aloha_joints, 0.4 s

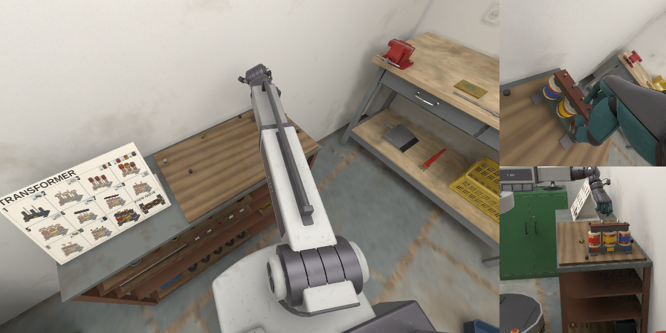R joints 9 92 166 -26 -68 50, 759 -180 183, -3 2 -100, 58 -81 -3, 11, tips 17 26 104, 17 69 105, 6 36 87, -9 31 78, -18 32 70. Torso joints 689. Base. Camera 22 148 837, 54 -18 -82, -32 -95 0
[0.160, 1.599, 0.166, -0.462, -1.186, 0.875, 0.12, 0.017, 0.026, 0.104, 0.017, 0.069, 0.105, 0.006, 0.036, 0.087, -0.009, 0.031, 0.078, -0.018, 0.032, 0.070, 0.689, 0.000, 0.000, 0.000]

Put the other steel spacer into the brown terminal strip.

[0.035, 1.572, 0.148, -0.358, -1.058, 0.645, 0.12, 0.017, 0.026, 0.104, 0.017, 0.069, 0.106, 0.006, 0.036, 0.086, -0.008, 0.031, 0.078, -0.018, 0.032, 0.070, 0.689, 0.000, 0.000, 0.000]
